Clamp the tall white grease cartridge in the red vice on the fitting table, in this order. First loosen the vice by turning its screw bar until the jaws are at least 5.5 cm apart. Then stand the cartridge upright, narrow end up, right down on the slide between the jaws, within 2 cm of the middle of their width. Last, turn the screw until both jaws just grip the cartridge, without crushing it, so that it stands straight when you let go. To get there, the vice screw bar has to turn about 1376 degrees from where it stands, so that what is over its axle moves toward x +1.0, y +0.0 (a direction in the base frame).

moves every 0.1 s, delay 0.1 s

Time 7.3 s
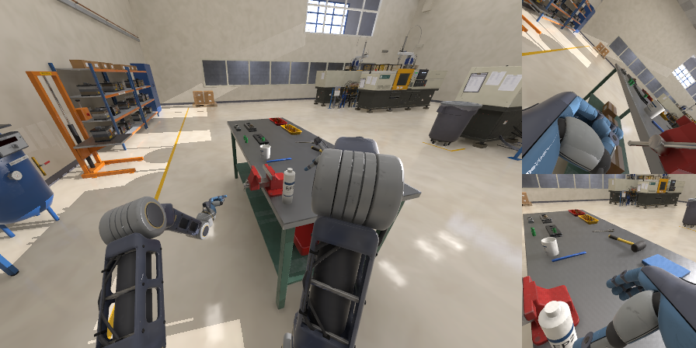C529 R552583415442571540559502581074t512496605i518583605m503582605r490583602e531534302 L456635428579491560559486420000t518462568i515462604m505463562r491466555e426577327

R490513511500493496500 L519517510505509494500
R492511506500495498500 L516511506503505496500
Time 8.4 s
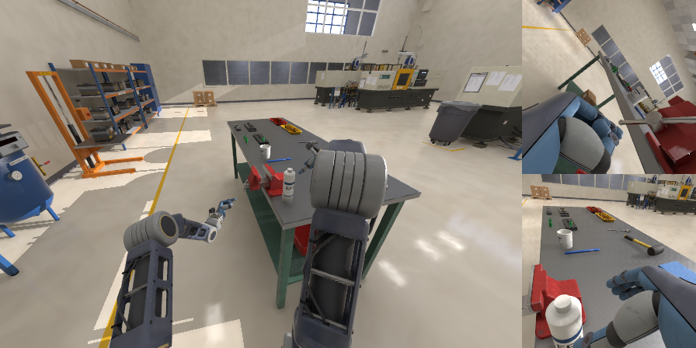C529 R548589421442575533550500587074t512496605i518583605m503582605r490583602e533537309 L465643433585479549547487413000t518462568i515462604m505463562r491466555e426594334

hold
hold
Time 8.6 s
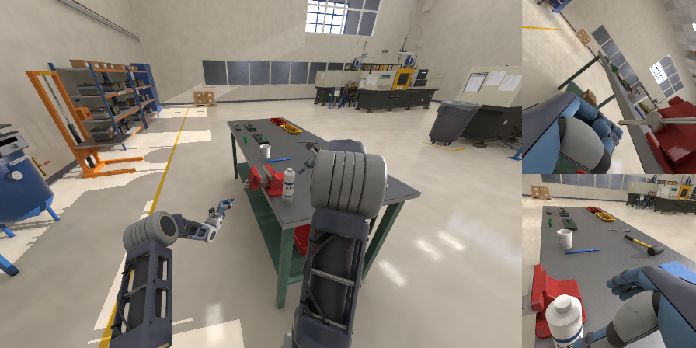C529 R548589421442575533550500587074t512496605i518583605m503582605r490583602e533537309 L465643433585479549547487413000t518462568i515462604m505463562r491466555e426593333

hold
R496504502 L510498503
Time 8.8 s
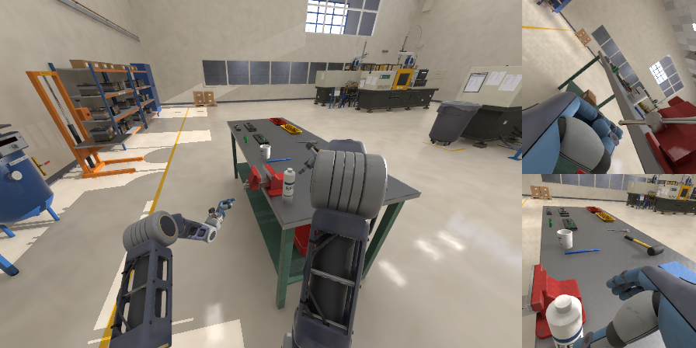C529 R548589421442575533550500587074t512496605i518583605m503582605r490583602e533537309 L465643433585479549547487413000t518462568i515462604m505463562r491466555e426593333

R492510505 L522498507501500499500
R486517508 L532497509
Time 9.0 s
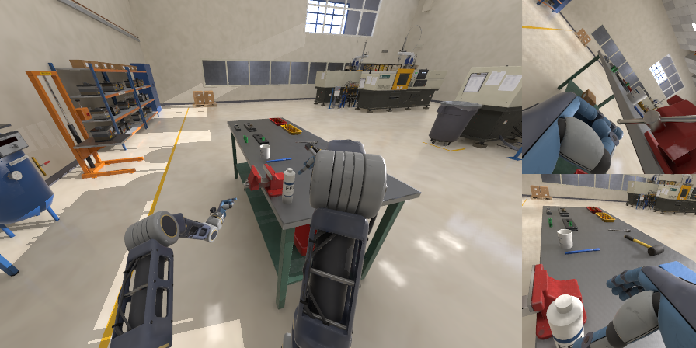C529 R547591422442575533550500587074t512496605i518583605m503582605r490583602e533537310 L468643434585479548547487413000t518462568i515462604m505463562r491466555e427593334

R482522510 L536495507500500500500
R481524511501500499500 L534488501
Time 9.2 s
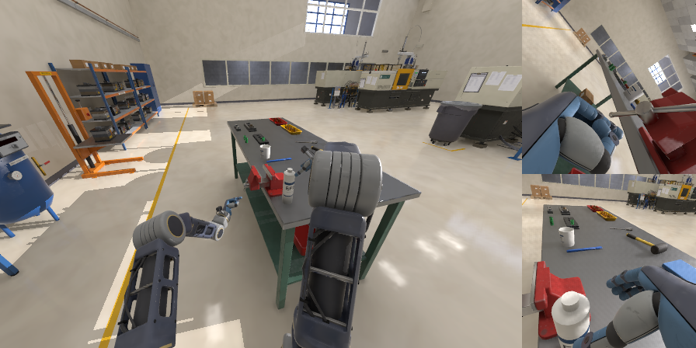C529 R543595424442575533549500587074t512496605i518583605m503582605r490583602e533538311 L475643436585478548547487412000t518462568i515462604m505463562r491466555e430595335

R481524510 L527481496
R484520508500500500500 L517470495
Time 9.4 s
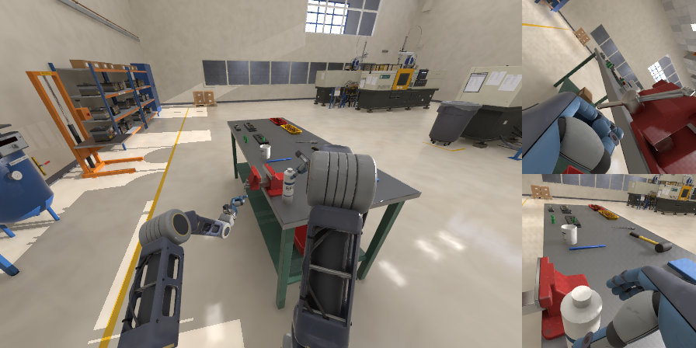C529 R539600426443575533550500587074t512496605i518583605m503582605r490583602e532539314 L482640436585478548547487412000t518462568i515462604m505463562r491466555e434594336

R487515506 L508459497e506470491
R491510504 L499453509e504474491
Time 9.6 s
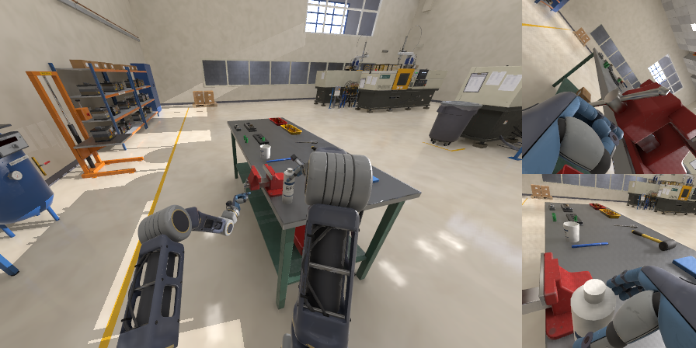C529 R536604428442575533550500587074t512496605i518583605m503582605r490583602e532540316 L485633435585478548547487413000t518462568i515462604m505463562r491466555e436589335

R494506502 L492456524e503488496
L487469538e503511506
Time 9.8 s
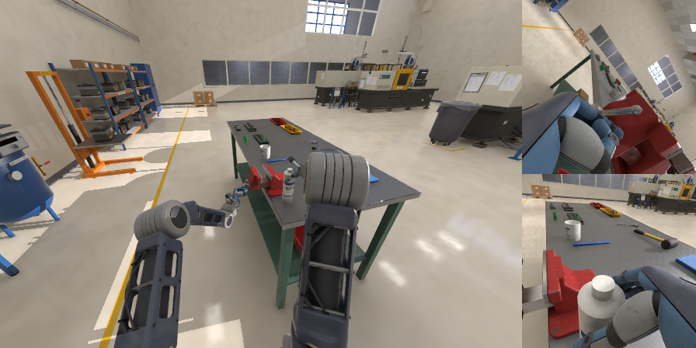C529 R534606429442575533550500587074t512496605i518583605m503582605r490583602e532541318 L484623438585478548547487412000t518462568i515462604m505463562r491466555e437583333

L485483547e506531513
L485504548i499492504e510550519
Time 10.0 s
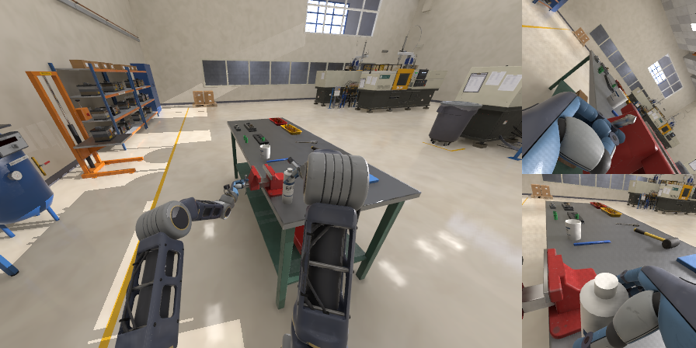C529 R534607430442575533549500587074t512496605i518583605m503582605r490583602e532541318 L481619447585478548547487412000t518463568i516469601m505463562r491466555e437584334

L488525541i498491504e515563520
L492542525i498490504
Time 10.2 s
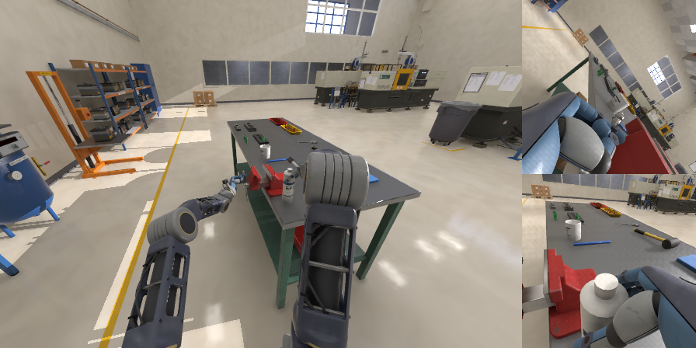C529 R534607430442575533549500587074t512496605i518583605m503582605r490583602e532541318 L478620457585478548547487412000t518463568i516468601m505463562r491466555e439593337

L496551509
L502553491i499493502
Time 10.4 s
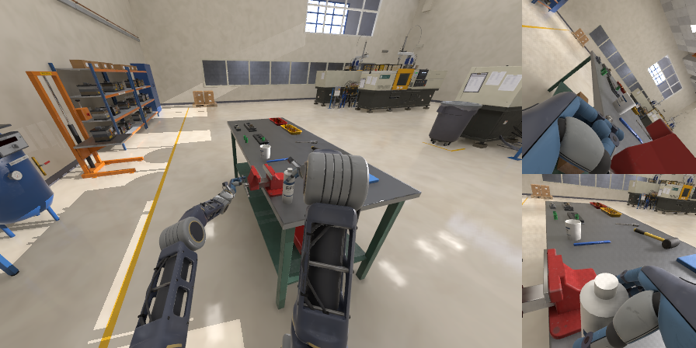C529 R534607430442575533550500587074t512496605i518583605m503582605r490583602e532541318 L477629461585478548547488412000t518463568i515463603m505463562r491466555e442605341

L507549476i499492502
L511536461i499492502
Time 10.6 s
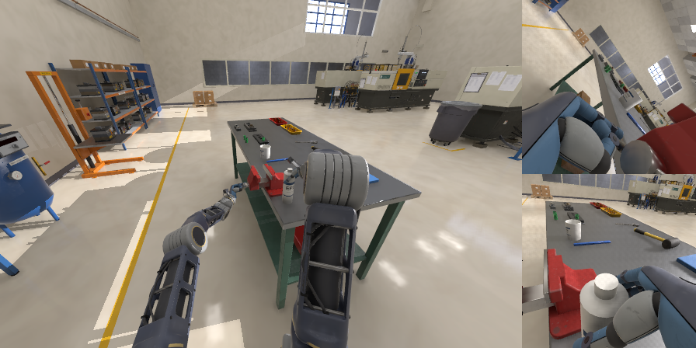C529 R534607430442575533549500587074t512496605i518583605m503582605r490583602e532541318 L477638459585478548547488413000t518463568i515461604m505463562r491466555e442612341

L514519452i499493502
L515495450i499496501
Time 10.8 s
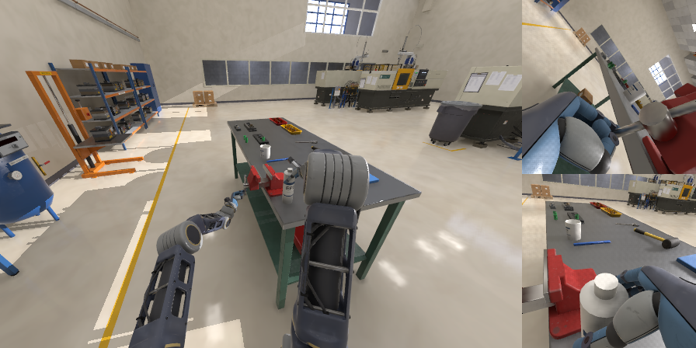C529 R534607429442575533549500587074t512496605i518583605m503582605r490583602e532541318 L479644450584478549547487413000t518463568i514454606m505463562r491466555e439610340

L514475454i499501500
L510456468i500508498
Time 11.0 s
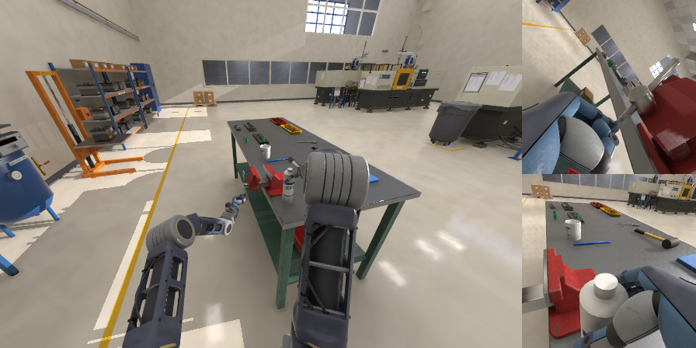C529 R534607429442575533549500587074t512496605i518583605m503582605r490583602e532541318 L482643441584479549547486413000t518463568i512446608m505463562r491466555e435602338

L505444485i502513498
L498442508i502515497
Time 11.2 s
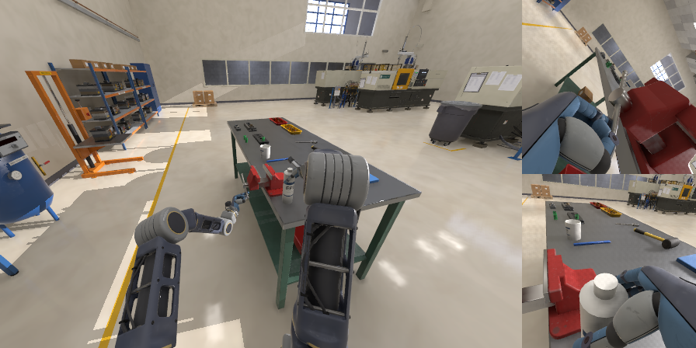C529 R534607429442575533549500587074t512496605i518583605m503582605r490583602e532541318 L483634435585479549547486413000t518463567i512446608m505463562r491466555e433591335

L492447528i502513497
L486468541i501508498
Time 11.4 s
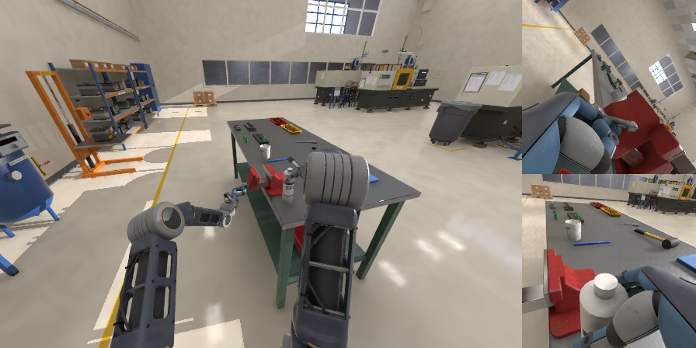C529 R534607429442575533549500587074t512496605i518583605m503582605r490583602e532541318 L483622439585478549547487413000t518463568i514458605m505463562r491466555e432584332

L485493547e511535516
L485516545i500499500e515552520
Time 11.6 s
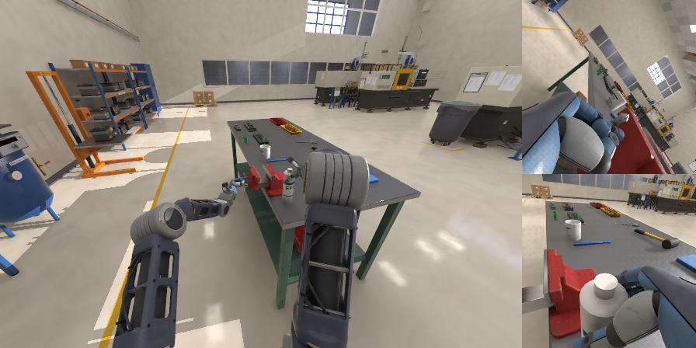C529 R534607430442575533549500587074t512496605i518583605m503582605r490583602e532541318 L480617448585478548546487412000t518463568i515466602m505463562r491466555e433586333

L488534537i499494502e518562519
L492548521i499494503
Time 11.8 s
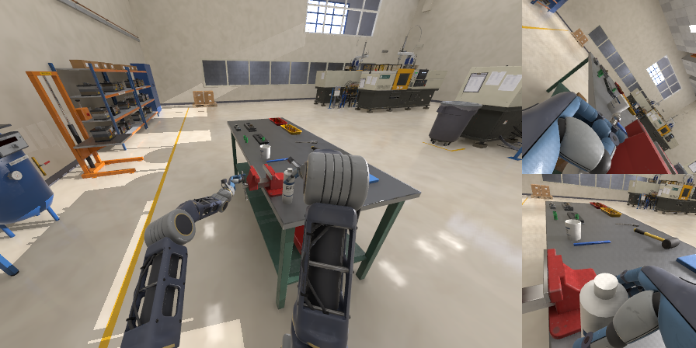C529 R534607430442575533549500587074t512496605i518583605m503582605r490583602e532541318 L477620457585478548547488412000t518463568i516468601m505463562r491466555e436595337

L497555506i498491504
L501549494i498490504
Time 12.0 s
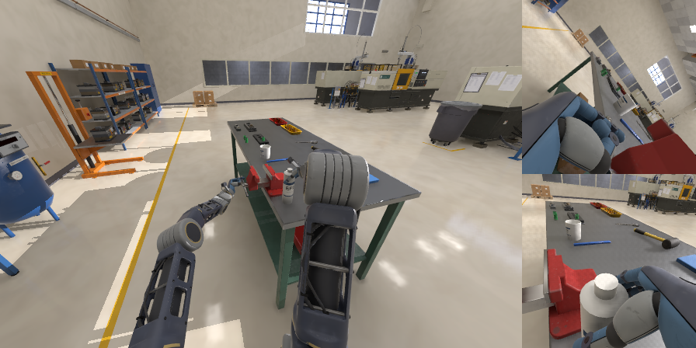C529 R534607430442575533549500587074t512496605i518583605m503582605r490583602e532541318 L475629461585478548547488412000t518463568i516466602m505463562r491466555e440607340

L504538488
L504523489i499494502
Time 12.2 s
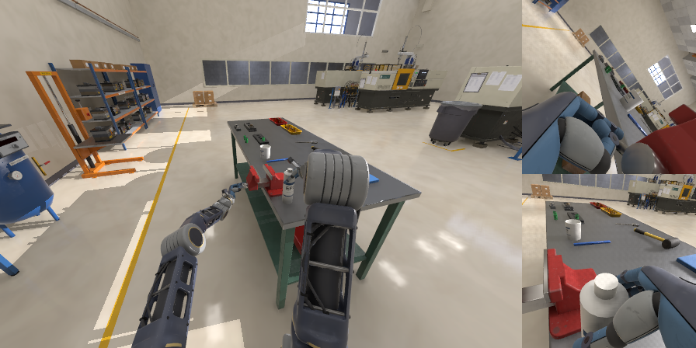C529 R534607430442575533549500587074t512496605i518583605m503582605r490583602e532541318 L475638460585478548547488413000t518463568i514460604m505463562r491466555e440613341

L502510494
Li499498500
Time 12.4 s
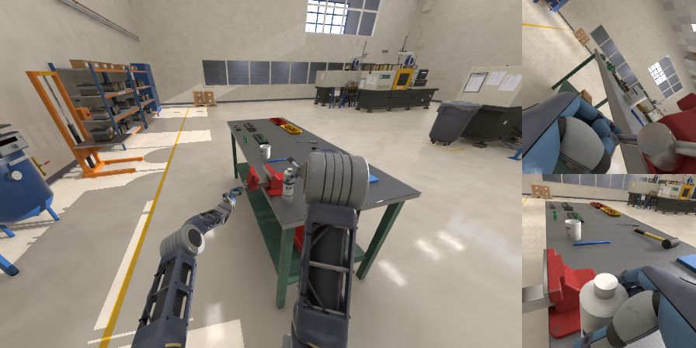C529 R534607430442575533550500587074t512496605i518583605m503582605r490583602e532541318 L476641458585478549547487413000t518463568i514457606m505463562r491466555e439614341

hold
hold
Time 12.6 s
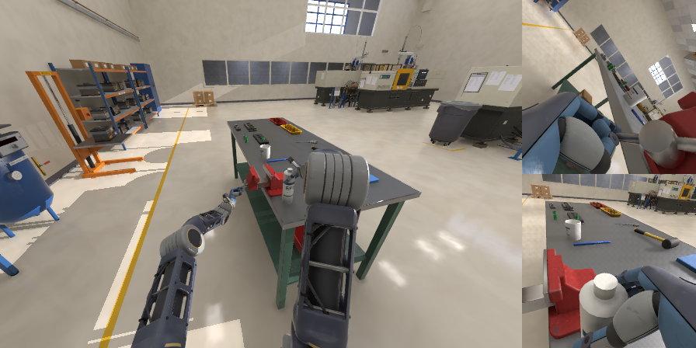C529 R534607429442575533550500587074t512496605i518583605m503582605r490583602e532541318 L476642458585478549547487413000t518463568i514456606m505463562r491466555e439615341

Li500501500
L500500498i500503500
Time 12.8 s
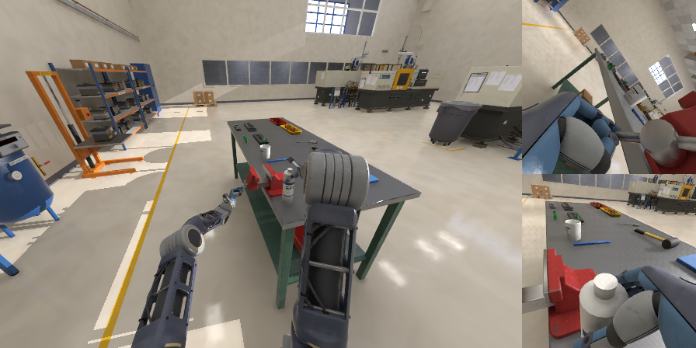C529 R534607429442575533550500587074t512496605i518583605m503582605r490583602e532541318 L476642458585478548547487413000t518463568i514455606m505463562r491466555e439615341

hold
hold
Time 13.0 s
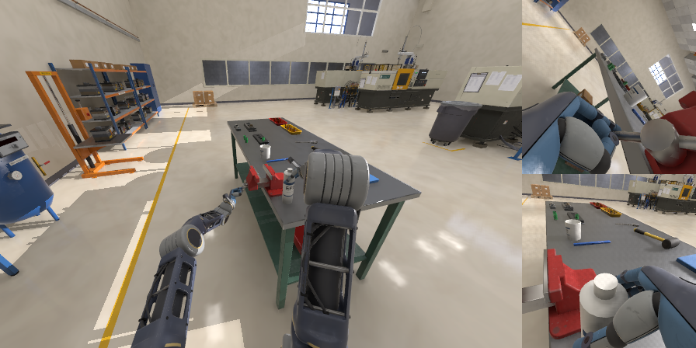C529 R534607429442575533549500587074t512496605i518583605m503582605r490583602e532541318 L476642458585478549547487413000t518463568i514455606m505463562r491466555e439615341

Li501505499
Li501504499
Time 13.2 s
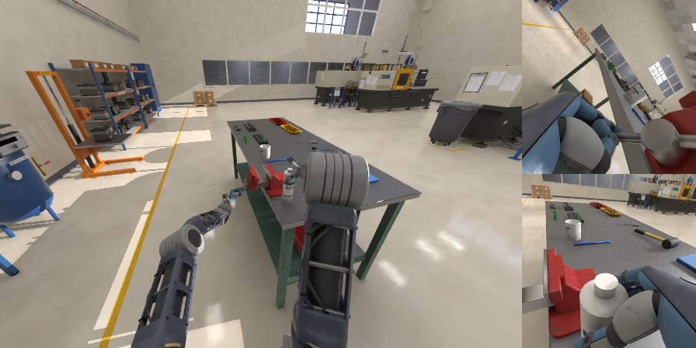C529 R534607429442575533549500587074t512496605i518583605m503582605r490583602e532541318 L476642458585478549547487413000t518463568i514458605m505463562r491466555e439615341

Li501504499
Rt500505500i500494500m500495500r500495500 L502503494
L504509486i500504499
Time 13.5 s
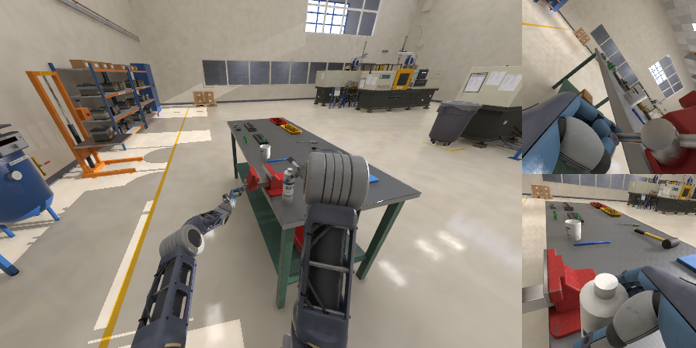C529 R534607429442575533549500587074t512496605i518583605m503582605r490583602e532541318 L476642458585478548547487413000t518463568i515458605m505463562r491466555e439615341

Rm500495500 L507511473i500505498
Rt500504500i500495500m500495500r500495500 L511507459
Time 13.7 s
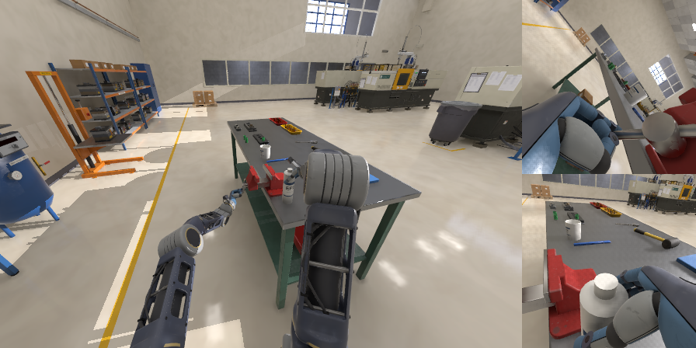C529 R534607429442575533549500587067t513500605i518578605m503579605r490580602e532541318 L477644456585478549547487413000t518463568i515458605m505463562r491466555e438614340

Rt500504500i500494500m500495500r500495500 L513495453
Rt500504500m500495500r500495500 L513477455i501506498
